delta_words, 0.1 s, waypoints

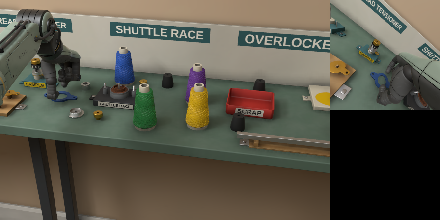R -280 529 1010, 0 100 0, 18 0 98, 26, tips 21 25 132, 22 87 132, 8 53 78, -13 50 70. Camera 546, 0 50 87, 100 -1 0

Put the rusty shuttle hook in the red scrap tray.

R right 10 up 30 tipaway 0 close 7t501498497i500503498m500500511r500498510
